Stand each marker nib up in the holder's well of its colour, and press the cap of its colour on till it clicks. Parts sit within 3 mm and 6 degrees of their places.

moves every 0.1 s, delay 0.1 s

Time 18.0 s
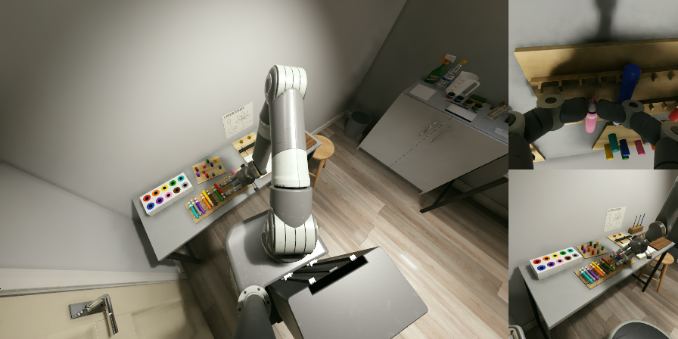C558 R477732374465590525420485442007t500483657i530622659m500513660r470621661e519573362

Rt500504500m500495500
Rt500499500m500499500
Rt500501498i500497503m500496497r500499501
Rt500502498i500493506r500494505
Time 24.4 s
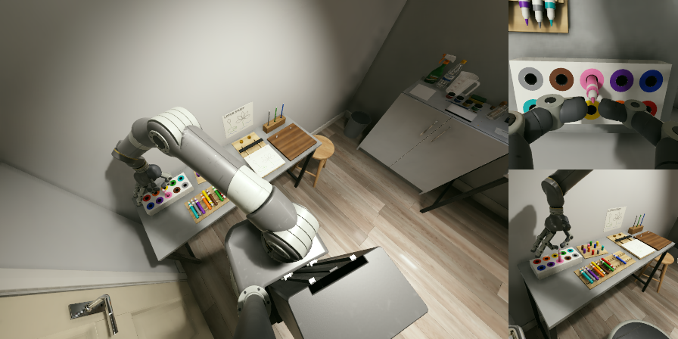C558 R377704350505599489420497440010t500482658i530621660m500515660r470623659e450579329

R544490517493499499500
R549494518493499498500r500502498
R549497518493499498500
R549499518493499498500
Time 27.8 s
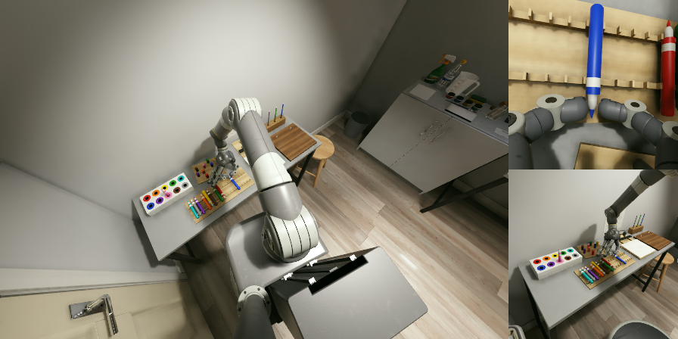C558 R458735382513586451423478440009t500483658i530624657m500515660r470623659e489600366

Rt500504500m500495500r500502498
Rt500505500
Rm500494500
Rt500500499m500498499
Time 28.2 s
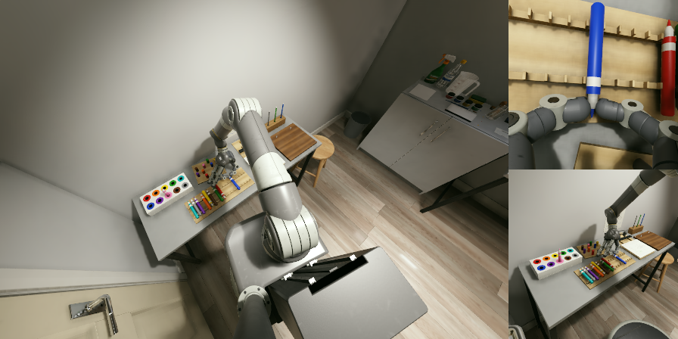C558 R458735382513586451423478440003t500485659i530624657m500512661r470622659e489600366

Rt500501498i500498502m500496497r500500499
Rt500502498i500494505r500496503
R500499500t500503498i500492506m500495497r500495504
R501493501i500492506r500496503
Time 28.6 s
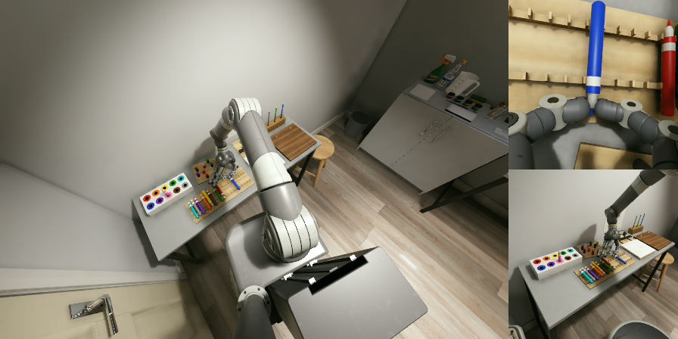C558 R458734382513586451423478440003t500485658i530619662m500511660r470615665e489600366

R503486501501500500500i500492506
R505478500504501501500i500492505r500500499
R506472499508502502500i500492505r500501499
R507468497512502504500i500493504
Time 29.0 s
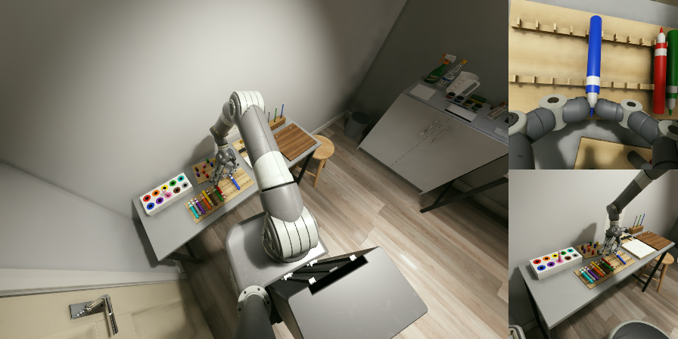C558 R460726382511589457423480439003t500485658i530609669m500511660r470609670e493588364

R508469494514503505500i500494504
R509473492513502504500
R509478491512502504500
R508483489510502504500
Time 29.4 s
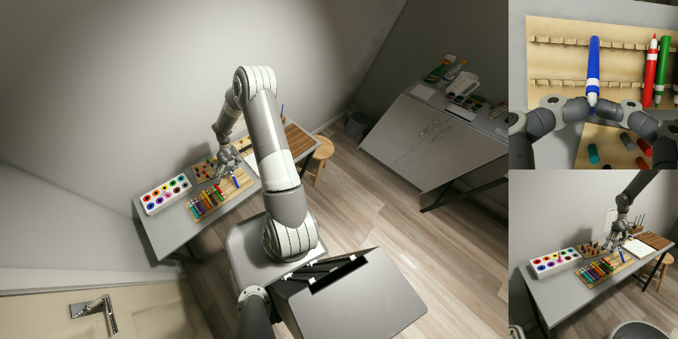C558 R464714380504597476422488439003t500485658i530603672m500511660r470608670e499566354

R508486487509501503500
R506491490506500502500
R503496494503500501500
R501499498
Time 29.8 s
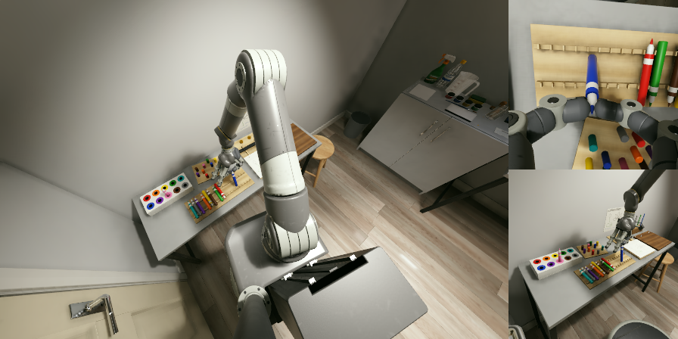C558 R466710376500599486421491439003t500485658i530603673m500511660r470608670e501557348

R500500500501500500500
R500500500
hold
R500498500t500504498
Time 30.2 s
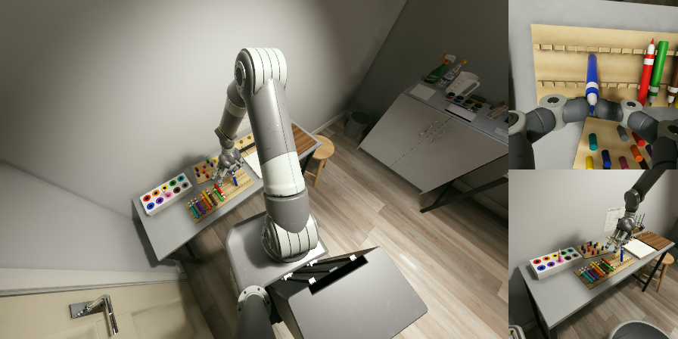C558 R466710376500599487421492439003t500485658i530603673m500511660r470608670e501556348

R498490499t500506497i500498501m500492496r500503498
R494481497i500496502m500491496r500502499
R479479491502500501500i500496502r500501499
R462482485503500502500i500496502m500491495
